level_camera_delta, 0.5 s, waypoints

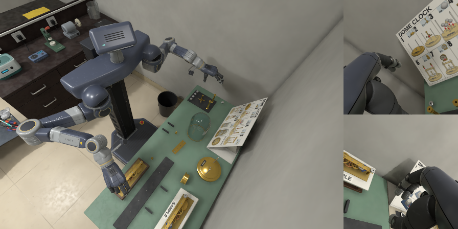R -162 850 133, 15 91 -37, 59 -39 -71, 34, tips 14 22 124, 24 71 125, 6 71 125, -10 40 66, -21 39 59. L 336 850 807, 40 91 -4, -85 39 36, 96, tips 15 12 123, 23 -106 124, 6 -106 125, -10 -40 68, -22 -38 61. Base. Camera 1108, 6 85 53, 100 -7 0

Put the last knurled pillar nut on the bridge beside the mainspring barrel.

R500500500500500500501t500500500i500500500m500500500r500500500l500500500 L555537505505517517461t500476501i500527501m500523500r500500498l500499498 B500500500
